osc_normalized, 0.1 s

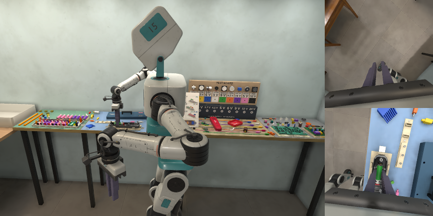R 397 -341 40, -1 1 -100, -1 -100 -1, 18. L 229 449 99, 0 0 -100, 71 -71 0, 18. Base. Camera 31 1077 712, 2 -93 -35, -100 -3 2

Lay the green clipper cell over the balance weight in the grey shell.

[-0.001, -0.001, 0.013, 0.000, 0.000, 0.000, 1.00, 0.000, 0.000, 0.000, 0.000, 0.000, 0.000, 0.72, 0.000, 0.000, 0.000]
